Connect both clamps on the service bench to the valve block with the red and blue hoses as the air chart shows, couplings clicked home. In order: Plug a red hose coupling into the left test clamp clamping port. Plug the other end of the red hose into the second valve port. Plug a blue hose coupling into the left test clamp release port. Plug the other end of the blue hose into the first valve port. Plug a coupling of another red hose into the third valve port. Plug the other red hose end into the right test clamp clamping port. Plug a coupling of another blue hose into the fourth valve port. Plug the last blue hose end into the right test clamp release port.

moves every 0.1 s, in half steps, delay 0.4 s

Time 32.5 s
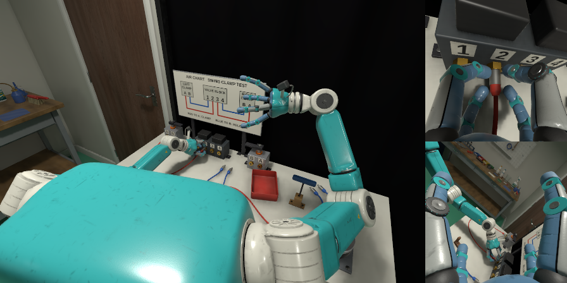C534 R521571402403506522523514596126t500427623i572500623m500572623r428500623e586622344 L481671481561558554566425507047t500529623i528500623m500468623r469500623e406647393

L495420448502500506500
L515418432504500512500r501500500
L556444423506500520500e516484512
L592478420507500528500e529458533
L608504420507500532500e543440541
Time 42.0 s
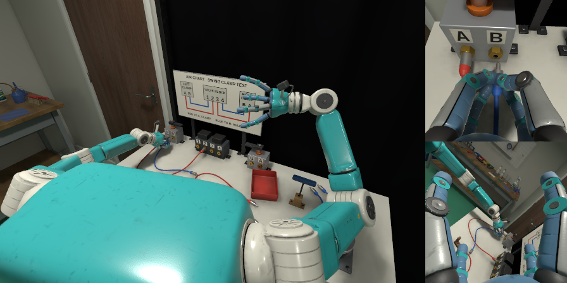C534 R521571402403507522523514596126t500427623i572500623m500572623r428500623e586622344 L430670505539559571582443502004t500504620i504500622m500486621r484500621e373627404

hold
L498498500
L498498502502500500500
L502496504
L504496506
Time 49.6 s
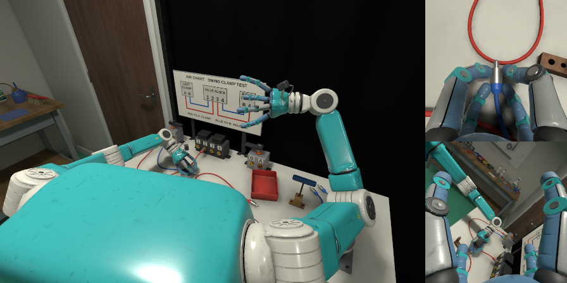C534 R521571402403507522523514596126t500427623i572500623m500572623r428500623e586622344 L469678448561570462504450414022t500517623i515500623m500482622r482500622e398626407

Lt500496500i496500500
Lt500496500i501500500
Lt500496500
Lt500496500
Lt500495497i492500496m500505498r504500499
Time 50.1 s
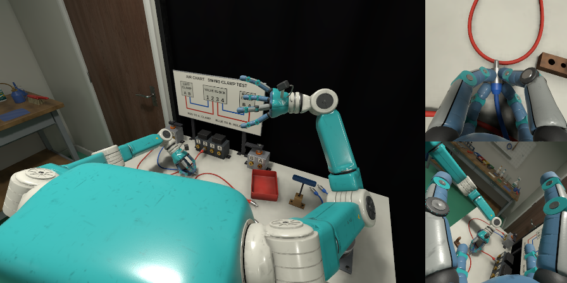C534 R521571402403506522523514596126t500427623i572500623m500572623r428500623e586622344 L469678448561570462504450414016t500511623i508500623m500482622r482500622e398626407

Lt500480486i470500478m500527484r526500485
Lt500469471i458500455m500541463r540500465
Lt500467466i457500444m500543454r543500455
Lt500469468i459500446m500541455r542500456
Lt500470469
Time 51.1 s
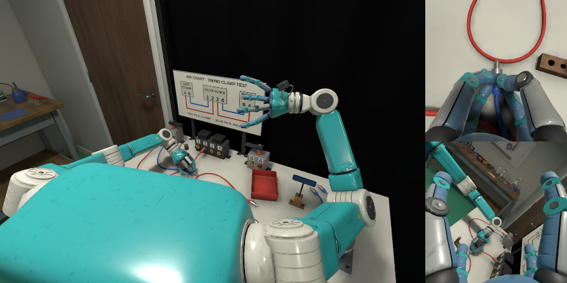C534 R521571402403507522523514596126t500427623i572500623m500572623r428500623e586622344 L469678448561569462503449414004t500503619i505500621m500486621r484500621e398626407

L496408500496486498500t500478482i465500465m500534471r534500472
L496390504494478496500t500479483i466500467m500533472r533500473
L494390508490466496500
L492400510488458494500
L490428510486452494500
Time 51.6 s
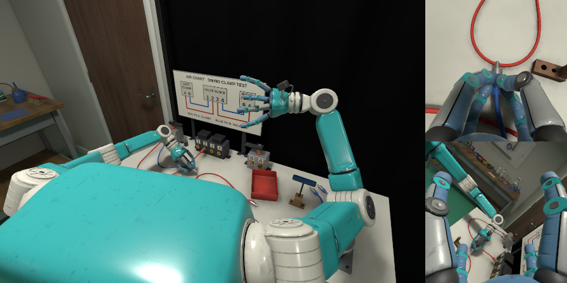C534 R521571402403506522523514596126t500427623i572500623m500572623r428500623e586622344 L469668448562569463507449414004t500503619i505500621m500486621r485500621e390623409

L488456514486450492500
L488480516488450492500
L488494518488450492500
L488504518488450492500
L488510518490448492500
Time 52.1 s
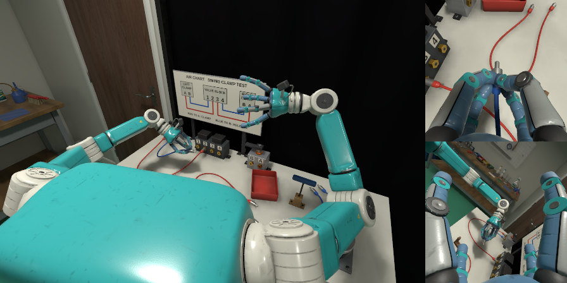C534 R521571402403506522523514596126t500427623i572500623m500572623r428500623e586622344 L467645451575564483534441427004t500503619i505500621m500486621r484500621e374618408

L490510518490448492500
L490510516490450494500e476504488
L490510518490450494500
L490512520490450494500
L492520524490450494500
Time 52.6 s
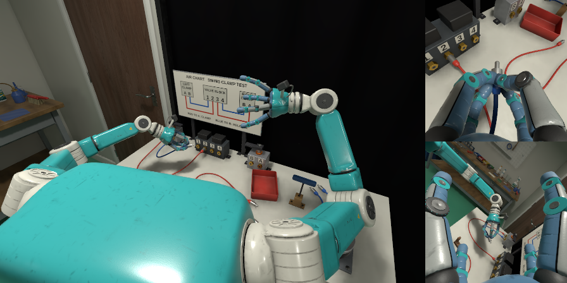C534 R521571402403506522523514596126t500427623i572500623m500572623r428500623e586622344 L464646457580558516558432455004t500503619i505500621m500486621r485500621e363619403

L497534530490450494500
L505558542490456496500
L511578550494464496500t500476479i463500460m500536467r537500468
L519574552496476498500t500477481i464500463m500535469r535500470
L521556546498486498500t500475477i462500457m500538464r538500465
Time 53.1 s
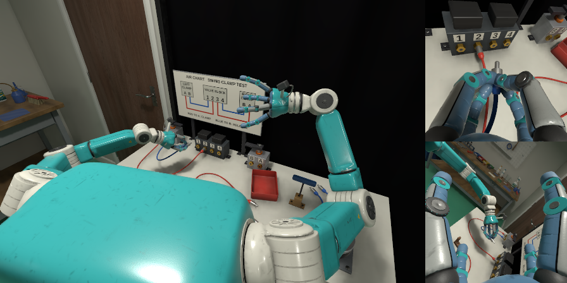C534 R521571402403507522523514596126t500427623i572500623m500572623r428500623e586622344 L462649464570556544566426487004t500503619i505500621m500486621r484500621e361622402

L519532536t500473473i460500450m500540458r540500459
L514520524t500471471i459500447m500541455r541500456
L508506512500498500500t500473473i460500450m500540457r540500458
Lt500476479i463500460m500536466r536500467
Lt500479482i466500466m500533472r533500473
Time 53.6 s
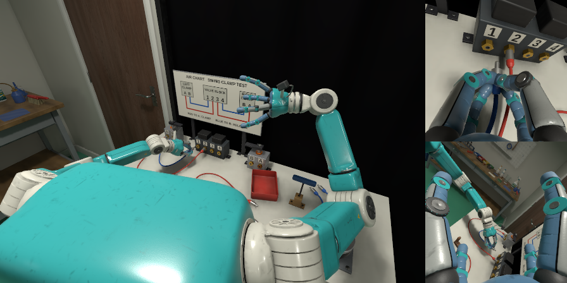C534 R521571402403507522523514596126t500427623i572500623m500572623r428500623e586622344 L466668478558556560564424510004t500503619i505500621m500486621r485500621e377635401

hold
hold
L500498504498500502500t500479483
L498500510494500504500
L500500512492502506500
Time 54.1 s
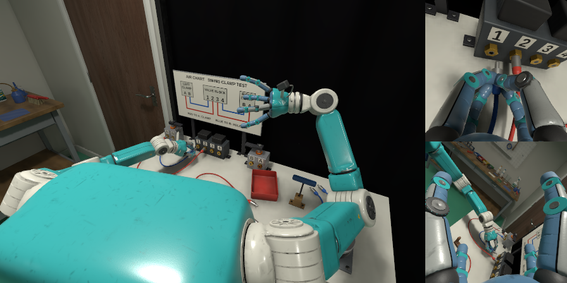C534 R521571402403507522523514596126t500427623i572500623m500572623r428500623e586622344 L467669480557556560564424510004t500503619i505500621m500486621r485500621e380635401

L500500512492502506500
L502498508
L502496506498500502500
L500498504
hold
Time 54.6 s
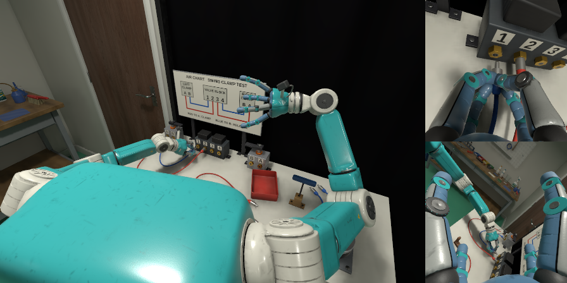C534 R521571402403507522523514596126t500427623i572500623m500572623r428500623e586622344 L467670483555561557567427514004t500503619i505500621m500486621r485500621e382631404

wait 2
L500496498
hold
L502496500
L504496504
L506496508500498500500
L506496508
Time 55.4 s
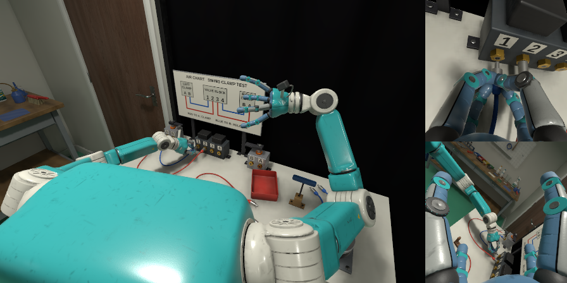C534 R521571402403507522523514596126t500427623i572500623m500572623r428500623e586622344 L467670484555562556567428514004t500503619i505500621m500486621r485500621e383630405

L506496508
L506494508
L506494510t500476479i463500460m500537467r537500468
L508494512t500474475i461500453m500539461r539500462
L510494514t500471471i459500447m500541455r541500456
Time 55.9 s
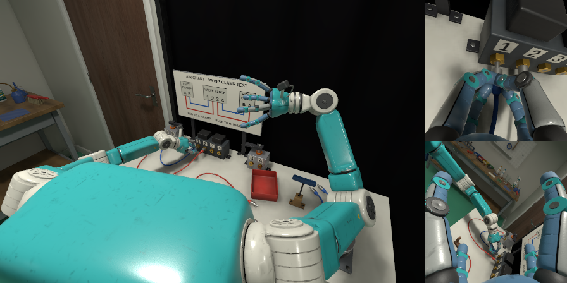C534 R521571402403506522523514596126t500427623i572500623m500572623r428500623e586622344 L468670486554562556567428515004t500503619i505500621m500486621r484500621e386630405

L510492514
L512492518
L516492520t500472471
L516492522
L516490522
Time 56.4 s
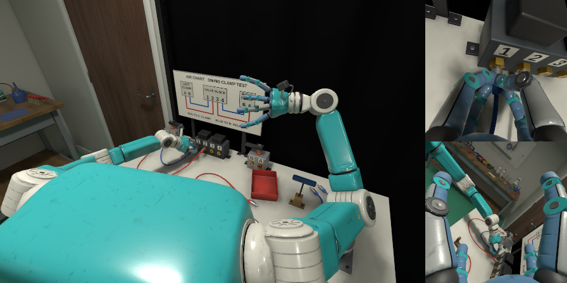C534 R520571401403507522523514596126t500427623i572500623m500572623r428500623e586622344 L469670487554563556568428516004t500503619i505500621m500486621r485500621e389629406

L517490526
L502502504500500500500
hold
hold
Lm500541454
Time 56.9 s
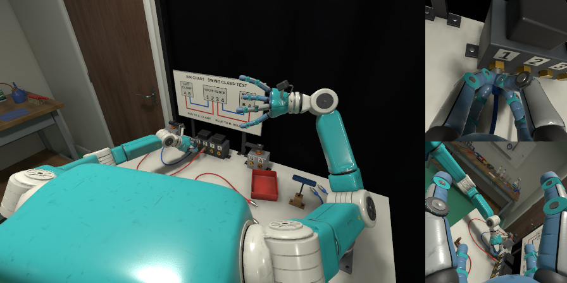C534 R520571400403507522523514596126t500427623i572500623m500572623r428500623e586622344 L470670488554564555568429516004t500503619i505500621m500485621r484500621e392628407

hold
hold
E499500
E484504
E455511
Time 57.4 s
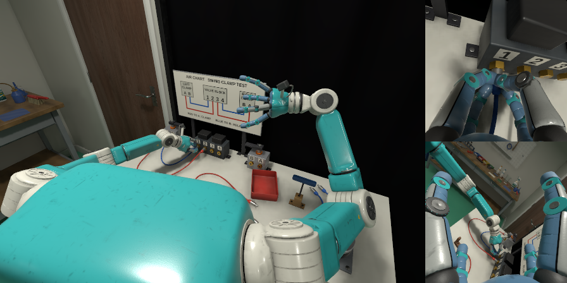C534 R521571401403507522523514596126t500427623i572500623m500572623r428500623e586622344 L470671488554564555568429516004t500503619i505500621m500486621r485500621e390628407

E422519
E398524
E392526
Li460500447 E405523
E436515
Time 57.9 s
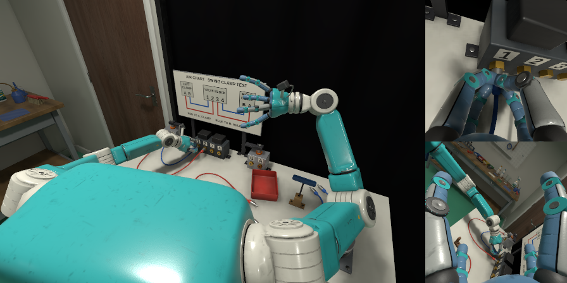C534 R521571401403507522523514596126t500427623i572500623m500572623r428500623e586622344 L470671488554564555568429516004t500503619i505500621m500486621r485500621e390628407

Lt500473471i461500448
Li462500448
hold
Lt500474471i463500449
hold
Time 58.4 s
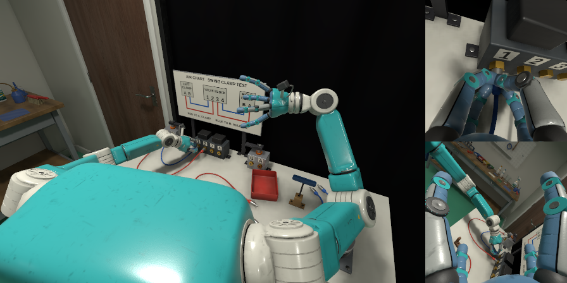C534 R521571401403507522523514596126t500427623i572500623m500572623r428500623e586622344 L470671488554564555568429516004t500503619i505500621m500486621r485500621e390628407

Lt500475471i464500450
hold
Lm500541455
L501498502t500481481i468500464m500536466r537500467
L502496499t500500497i490500490m500517489r518500489
Lt500519504i516500503m500494500r495500500
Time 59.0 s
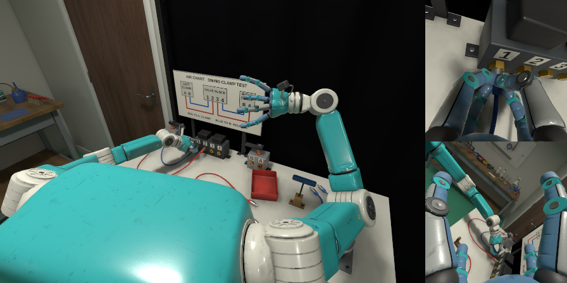C534 R521571401403507522523514596126t500427623i572500623m500572623r428500623e586622344 L470671488554564555568429516004t500503618i505500620m500486621r484500621e390628407

Lt500523505i522500504m500489502r490500502
Lt500519506i520500505m500487503r489500503
L498496497i512500503m500488503r490500503
L493486493m500495501r497500501
L488472489m500500499
L484452480m500502499r502500499
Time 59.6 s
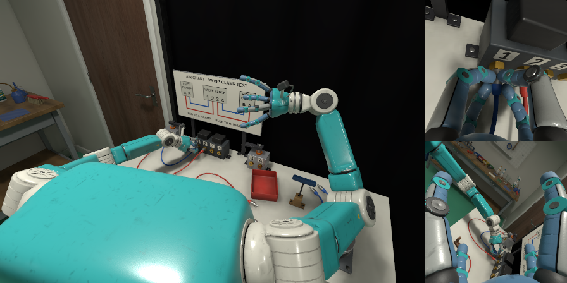C534 R521571402403507522523514596126t500427623i572500623m500572623r428500623e586622344 L470671488554564555568429516027t500521621i518500622m500480622r479500622e390628407

L477436470t500499500i500500499m500502500
L463424455501502502500
L444420446505502504500
L425426442512502507500
L412436441514502507500
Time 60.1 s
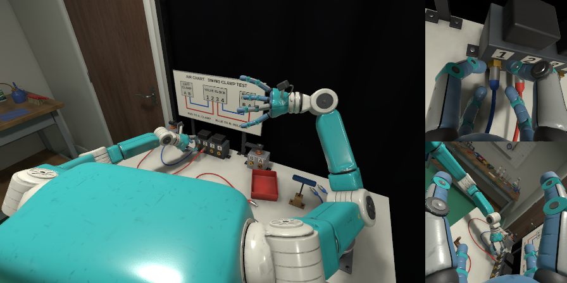C534 R521571402403506522523514596126t500427623i572500623m500572623r428500623e586622344 L467664485554564555568429516039t500526623i526500624m500474623r474500623e382626407

L405444441516502509500
L400448442517500510500
L400452442517500510500
L402452443517502510500
L407456447515502512500
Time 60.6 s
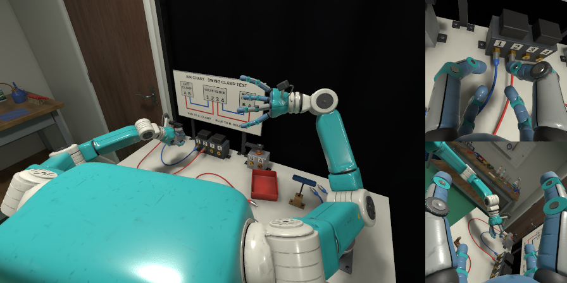C534 R521571402403506522523514596126t500427623i572500623m500572623r428500623e586622344 L452647473551562559571430511037t500525623i525500623m500475623r475500623e362621402

L417462452512500511500e428430440
L431470462510500508500e442438443
L447476471509500506500e462450454
L469486482
L490494492501500502500
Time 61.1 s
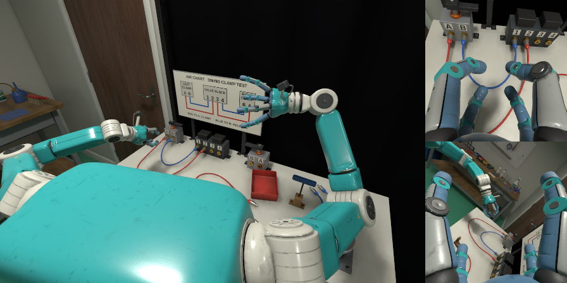C534 R521571402403506522523514596126t500427623i572500623m500572623r428500623e586622344 L423633457545556569578438500037t500525623i525500623m500475623r475500623e332605384

hold
L500498500
hold
hold
B499500497
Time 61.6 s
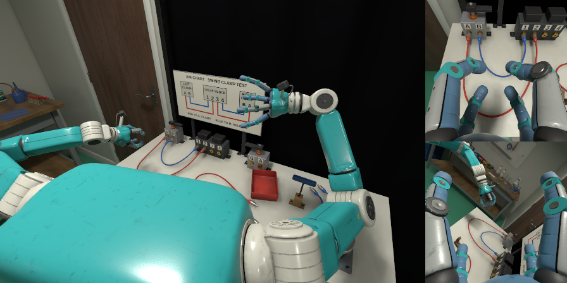C534 R521571402403506522523514596126t500427623i572500623m500572623r428500623e586622344 L413629451543554572580441497037t500525623i525500623m500475623r475500623e327598377

B496500486
B492500468
R500496493 L501494494 B487500452
B484499441
R500498497 L502498499 B483497435
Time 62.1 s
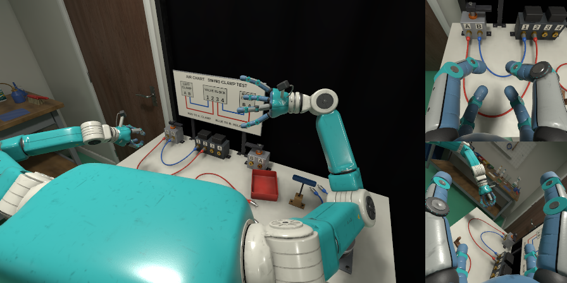C534 R521572401403507523523514596126t500427623i572500623m500572623r428500623e586622343 L414629452543555572580441497037t500525623i525500623m500475623r475500623e327598377

R502498499 B485496435
B487495439
B490493453
R499498501 B495491471
L499498501
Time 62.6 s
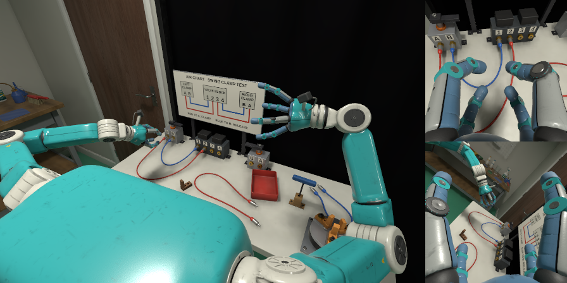C534 R532571383408506538539514591126t500427623i572500623m500572623r428500623e586622318 L434629450554555564579441483037t500525623i525500623m500475623r475500623e335598390

R500500506 L497498503
hold
hold
R498496496
hold
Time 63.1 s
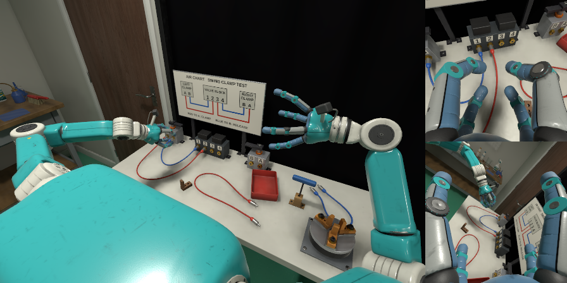C534 R538572373412506548548515586126t500427623i572500623m500572623r428500623e584622299 L448629450561555558577441476037t500525623i525500623m500475623r475500623e344598402

hold
hold
R499514507496508499500t500503500i497500500m500497500r503500500 B500500500
R499532520490516497500t500512500i489500500m500489500r511500500
R500550531484524497500i488500500m500488500r512500500
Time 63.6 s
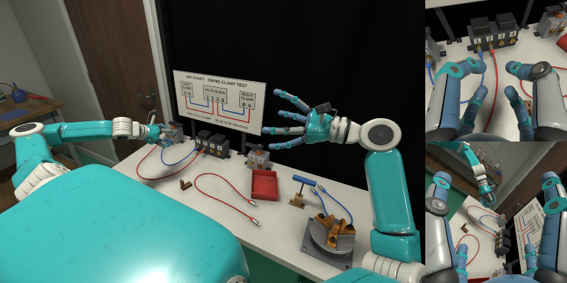C534 R538572373412506548548514586126t500427623i572500623m500572623r428500623e584622299 L448629450561555558577441475037t500525623i525500623m500475623r475500623e344598401

R497560537480530496500t500510499i489500499m500489499r511500499
R498570543477534496500t500507499i490500499m500490499r510500499
R500576547474538499500t500506500i489500500m500489500r511500500
R501578548473540501500t500505500i488500500m500488500r512500500
R498578548475542502500t500505500i488500500m500488500r512500500
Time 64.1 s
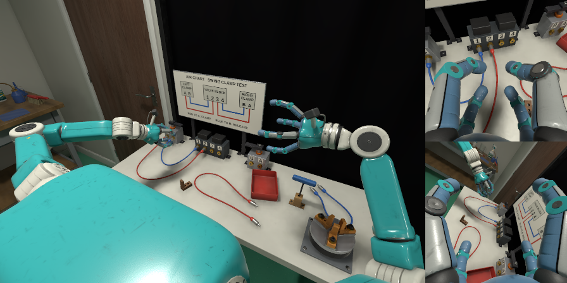C534 R538580378420513558560521577110t500438623i562500624m500562624r438500624e585624296 L448629450561555558577441475037t500525623i525500623m500475623r475500623e344598401

R497574547476542503500t500507500i488500500m500488500r512500500
R498572546476540503500t500508500i488500500m500488500r512500500
R500570547475540505500t500509500i495500500m500495500r505500500
R500570547475542508500t500509500i495500500m500495500r505500500
R500568547477544509500t500511500
